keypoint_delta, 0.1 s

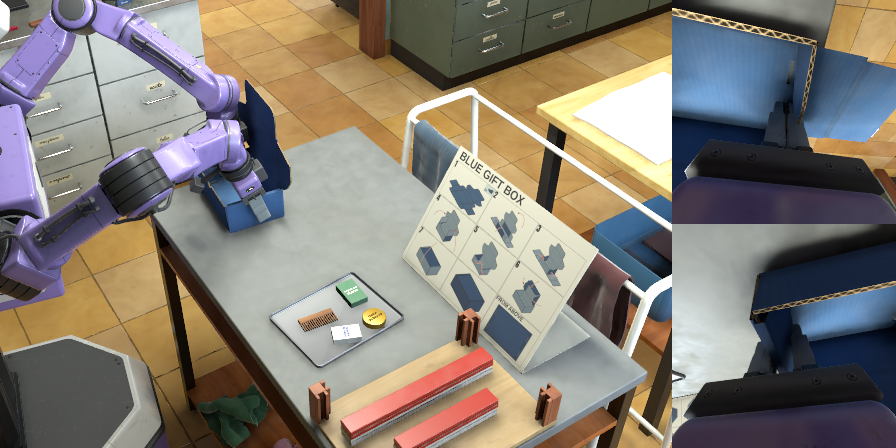R -175 1110 1406, 27 95 16, -44 -3 90, 24. L -245 1124 1563, 7 100 3, -44 1 90, 6. Base. Camera 1140, -1 63 77, 100 1 0

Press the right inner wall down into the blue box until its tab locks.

R497507496526488514533491501 L502519500501500496495500507 B500500500
